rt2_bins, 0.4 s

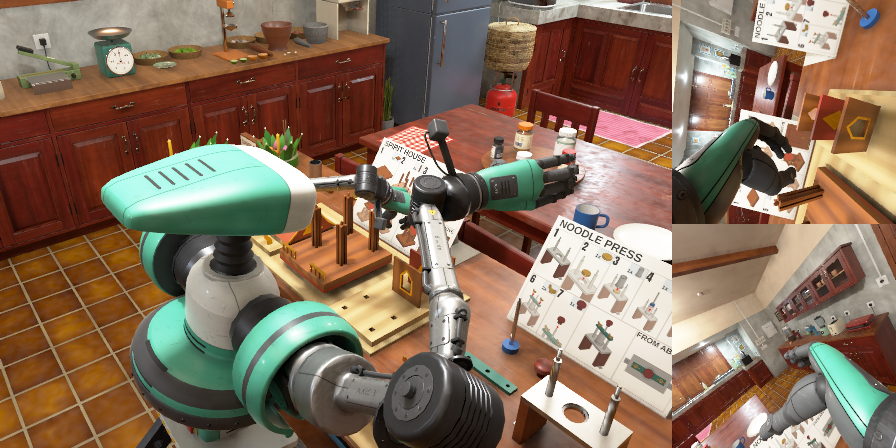R 478 -233 597, 90 38 -20, 43 -86 29, 96, tips 15 -12 123, 21 106 124, 4 106 125, -13 107 122, -28 104 102. L 601 220 227, 22 46 -86, -90 43 0, 20, tips 15 -30 124, 24 -65 125, 6 -65 125, -10 -40 65, -21 -39 59. Base. Camera -274 -742 986, 50 70 -51, 82 -58 0

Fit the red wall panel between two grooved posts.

0 128 128 128 128 128 128 0 128 128 128 128 128 128 128 128 128 128 128 128 128 128 128 149 100 106 123 130 179 194 128 128 128 128 128 128 128 128 128 128 128 128 128 128 128 128 128 128
